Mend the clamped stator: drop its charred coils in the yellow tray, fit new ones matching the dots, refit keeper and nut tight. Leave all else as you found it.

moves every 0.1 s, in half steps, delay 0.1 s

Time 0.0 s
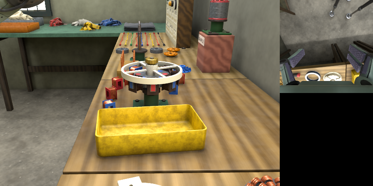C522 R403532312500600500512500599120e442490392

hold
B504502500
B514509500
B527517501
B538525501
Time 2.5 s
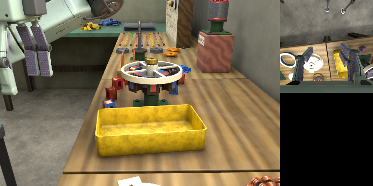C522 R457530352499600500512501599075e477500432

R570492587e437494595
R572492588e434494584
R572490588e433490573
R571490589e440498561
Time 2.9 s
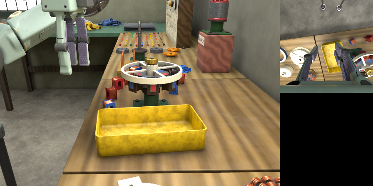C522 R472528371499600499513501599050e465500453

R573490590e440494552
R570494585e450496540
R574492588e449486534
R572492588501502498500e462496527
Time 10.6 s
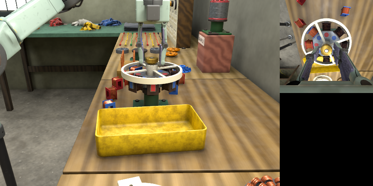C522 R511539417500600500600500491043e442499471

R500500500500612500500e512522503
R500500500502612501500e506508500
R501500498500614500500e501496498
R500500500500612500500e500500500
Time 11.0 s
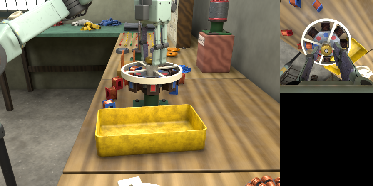C522 R511539417500600500561500420043e445504472

R500500500500614500500e498496499
R500500500500612500500e500500500
R500500500500614500500e498496499
R500500500500614500500e500500500
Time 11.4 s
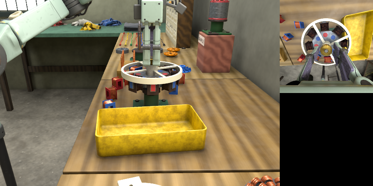C522 R511539417500600500482500402043e445504472

R500500500500614500500e498496499
R500500500500612500500e500500500
R500500500500610500500e498498499
R500500500500614500500e500502500
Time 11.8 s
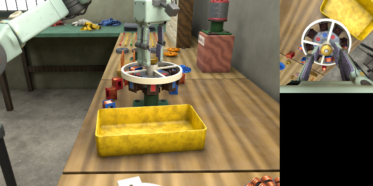C522 R511539417500600500415500447043e444504472

R500500500500614500500e500498500
R500500500500614500500e502502501
R500500500500612500500e504508501
R500500500500614500500e502502499
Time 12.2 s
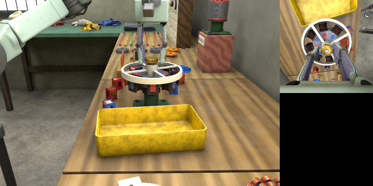C522 R511539417500600500403500526043e444504472

R500500500500614500500e502500499
R500500500500614500500e498496499
R500502500500610500500e502504501
R500500500500586500500e499492498
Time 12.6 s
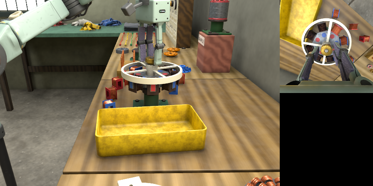C522 R511539417500600500455500589043e445504472

R500500500500562500500e497488497
R500500500502534501500
hold
hold
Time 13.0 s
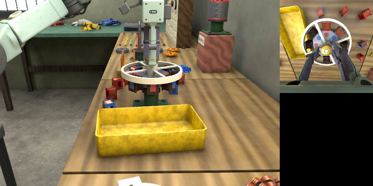C522 R511539417500600500501500600043e444503472

R500498500500500500482
hold
R500500500
hold
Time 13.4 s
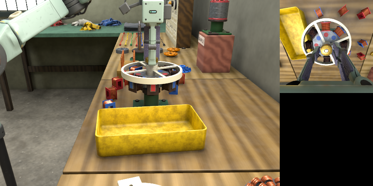C522 R511539417500600500502500600037e444503471

hold
hold
R500500500500492500500
R500500500500454500500
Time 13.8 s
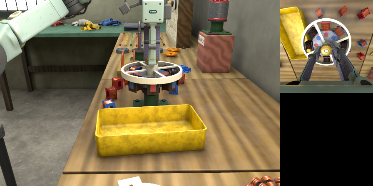C522 R511539417500600501502499600034e444503471

R500500500500412500500
R500500500500392500500
R500500500500386500500
R500500500500384500500e489480495
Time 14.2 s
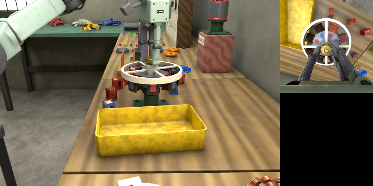C522 R511539417500600500451499587034e442498471

R500500500501388498500e498500501
R501500498501388498500e500500500
R501500498501386498500e498500501
R501500498501388498500e496496499
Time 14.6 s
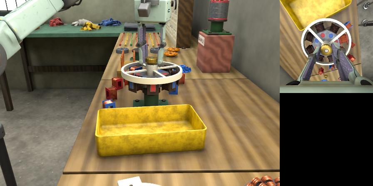C522 R511539417500600500402499522034e441496470

R500500500501386498500e499504502
R500500500501386498500e496496501
R501500498501388498500e498500501
R501500498501386498500e498498501
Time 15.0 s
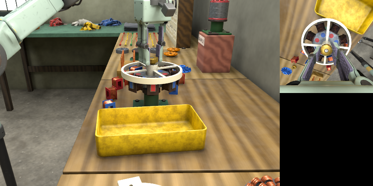C522 R511539417499600500418499443034e441495470

R501500498501388498500e499502502
R501500498501388498500e496494499
R500500500501384498500e498498499
R500500500502386499500e502504501
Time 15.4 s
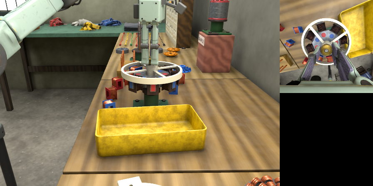C522 R511539417500600500486499401034e440495470

R500500500502384501500e502500499
R501500498502388501500e504502499
R500500500502388501500e499494498
R500500500500386500500e501498498
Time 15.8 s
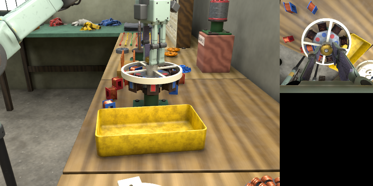C522 R511538417500600500564500423034e440496470

R500500500500388500500e501498498
R500500500500384500500e504502499
R500500500500390500500
R500500500500410500500
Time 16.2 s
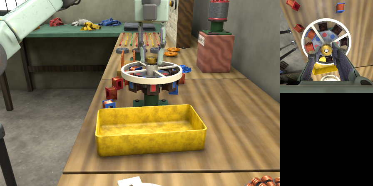C522 R511538417500600500600500495034e440496470

R500500500500436500510e492480492
R500500500500468500509
R500500500500490500500
hold
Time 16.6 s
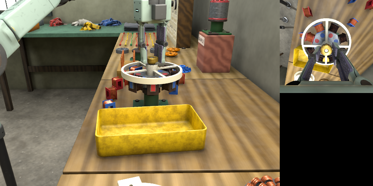C522 R511538417500600500591500542034e439492469

hold
hold
hold
hold
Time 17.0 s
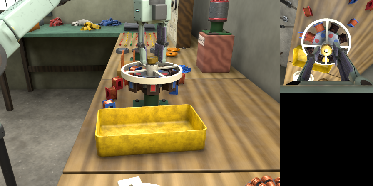C522 R511538417500600500590500543042e438492469

hold
hold
R500500500500546500500
R500500500500592500500
R500502500500612500500
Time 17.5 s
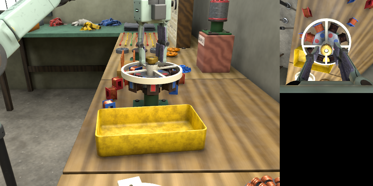C522 R511538417500600500595500532043e439493469

R500502500502612501500
R500500500502614501500
R500500500500614500500
R500500500499612502500e510516503
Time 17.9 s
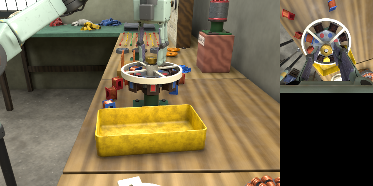C522 R511538417500600500587500452043e443501471

R500500500500612500500e504504499
R501500498500614500500e499494498
R500502500500614500500e500502500
R502500501500614500500e498496499
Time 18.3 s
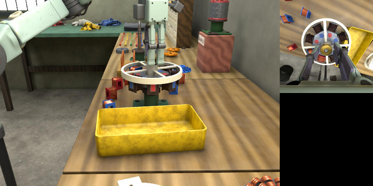C522 R511538417500600500524500403043e444504472

R500500500500612500500e500500500
R500500500500614500500e498496499
R500500500500614500500e502502501
R500500500500614500500e498498501
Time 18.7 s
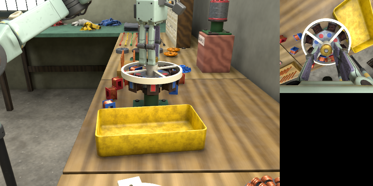C522 R511539417500600500445500417043e444504471

R500500500500614500500
R500500500500612500500e500502500
R500500500500614500500e502504501
R500498500500614500500e496492499
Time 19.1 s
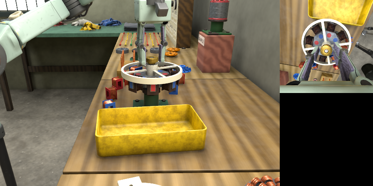C522 R511539417500600500401500485043e445505472

R500500500500614500500e502502501
R500500500500612500500e498496499
R500502500500616500500e502504501
R500500500500614500500e499494498
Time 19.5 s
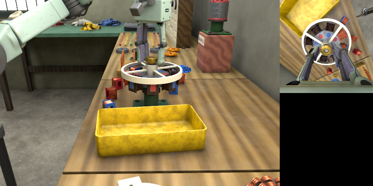C522 R511538417500600500422500563043e445504472

R500500500500608500500e502500499
R500500500500588500500e502500499
R500500500500562500500e497488497
R500500500500532500500
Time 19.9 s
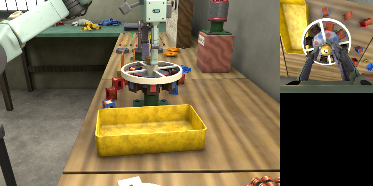C522 R511538417500600500487500599043e445504472

R500500500500510500500
R500500500
R500500500500500500482
hold
